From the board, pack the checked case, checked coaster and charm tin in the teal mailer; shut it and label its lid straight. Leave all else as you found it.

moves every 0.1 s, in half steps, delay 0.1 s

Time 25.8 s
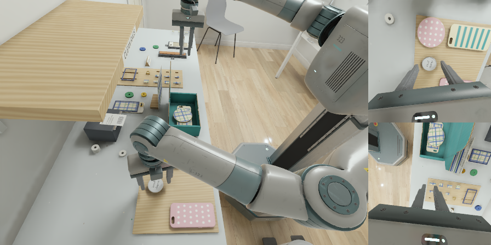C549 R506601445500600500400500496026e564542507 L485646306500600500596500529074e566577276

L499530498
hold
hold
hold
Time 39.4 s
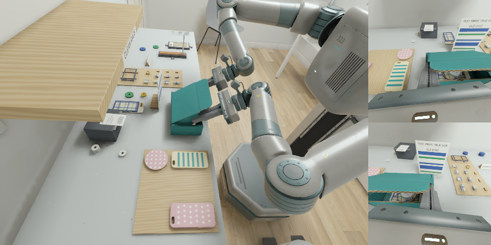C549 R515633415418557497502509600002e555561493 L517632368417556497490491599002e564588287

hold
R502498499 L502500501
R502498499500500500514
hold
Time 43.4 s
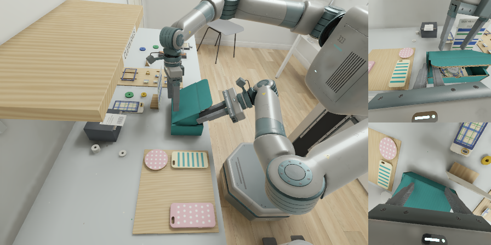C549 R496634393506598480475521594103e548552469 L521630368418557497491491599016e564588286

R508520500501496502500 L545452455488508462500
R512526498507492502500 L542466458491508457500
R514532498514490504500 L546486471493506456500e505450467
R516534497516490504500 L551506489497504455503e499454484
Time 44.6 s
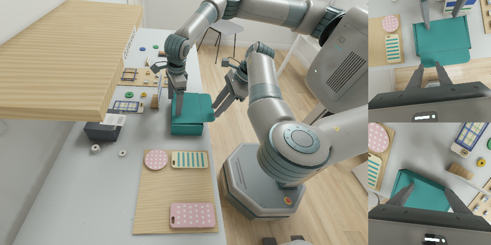C549 R497637392501600498467502594103e547549460 L540628378467594498495500600040e556570295

L498540590
L499566551501500491534
R508522500491502497500 L497584518501500498500e507548515
L497590503
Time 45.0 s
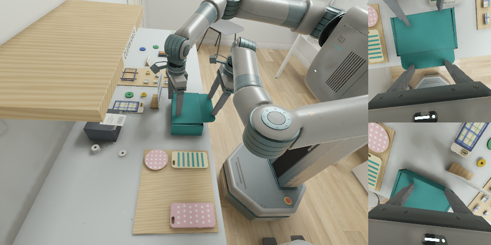C549 R497637392501600498467502594104e547549460 L539635394479598498495501600104e553574311

R506518500484502495500 L494588500
R506516500479502494500 L494582500
R504514501476504491500 L491564499
R504512501476506491500 L484538496
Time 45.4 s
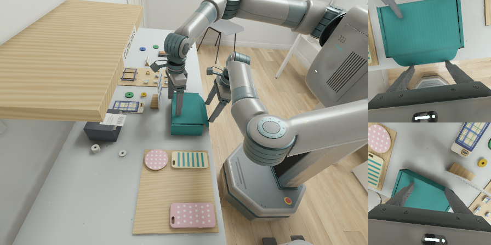C549 R497636392502600494467507594103e547550462 L538647395478598500495499600104e554582310

R504512501478508490500 L478514496
R502512501479508492500 L474490496
R502512501481508493500 L474468496
R502510501481510493500 L476456497
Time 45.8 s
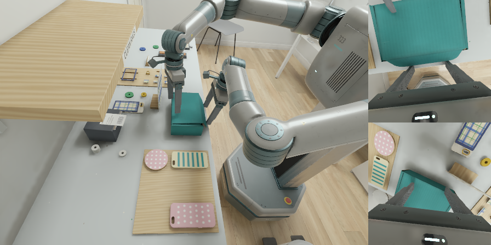C549 R497635393505599485470515594103e547551466 L536650394480598500496500600104e555584310

R502510501482510495500 L479448498
R500510500484510495500 L480442498
R500510500486510496500 L485438498
R500510500488510495500 L485436498e492458500
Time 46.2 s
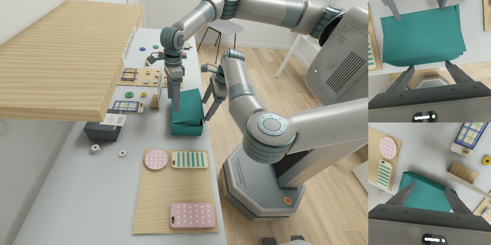C549 R496634393506598479474522594103e548552469 L533643394480598499496500600104e554579311

L476450497e493462498
R502512499 L465466496e495474504
L465484496e498486499
L472494496
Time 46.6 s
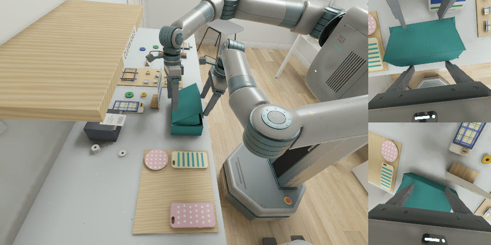C549 R495633393506597476478524594103e548553470 L530636394480598499496500600104e553574311

L480496498
hold
hold
hold
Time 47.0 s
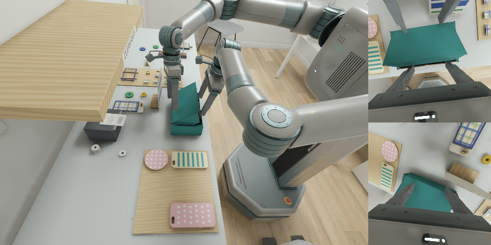C549 R495633393506597476478525594103e548553470 L527635394480598499495500600104e552573311

hold
R508518500500496500500 L500498494
R510520499505492503500 L501500491501500502500
R514524498509490503500
R514526498511490503500 L501500491
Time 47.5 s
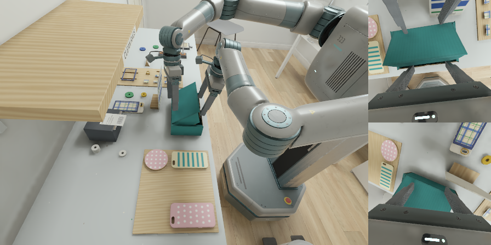C549 R495633393506597478476523594103e548553469 L527635394479598499496500600104e552573311

R514526498511492503500 L503500495
R515528500511492503500 L505498496
R515530500511494503500 L511494497
R515532500514494504500 L518490497
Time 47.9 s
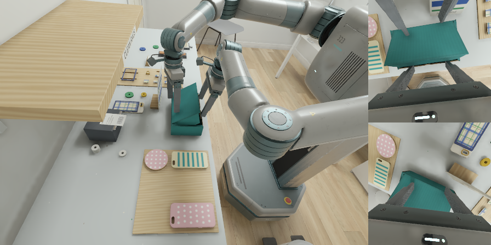C549 R496634392504599485471516594103e547551466 L528636393480598499496500600104e553574310

R515534500516496504500 L527486498
R513532500516498504500 L535482500
R510532499516500504500 L548470500
R510530499516500504500 L556458498
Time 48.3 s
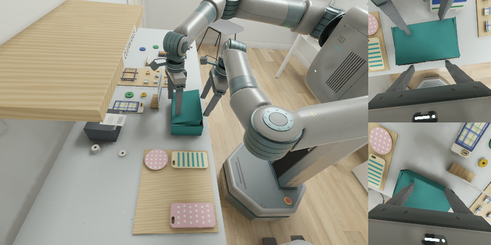C549 R497636392502600494468507594103e547550462 L532635393479598499496500600104e553573309

R508526500511502503500 L545464497
hold
L512492498499500498500
hold
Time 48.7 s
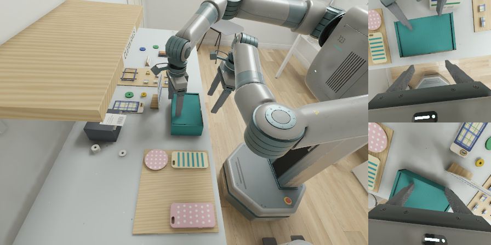C549 R497637392499600501468499595103e547549458 L539629393478598499495500600104e552571309

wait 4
L499500498
hold
hold
R508504500 L477500486497512509460
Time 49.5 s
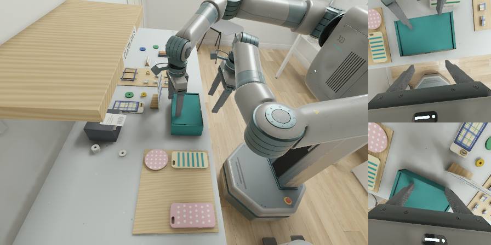C549 R497637392499600500468499595103e547549459 L539629393479598499496500600104e552571309

R508486500 L455498476494524521460
R508468500 L440496466492534528460
R506452506502502499480 L435492463491538532469
R514442531500508500500e507462531 L437488465491540532500
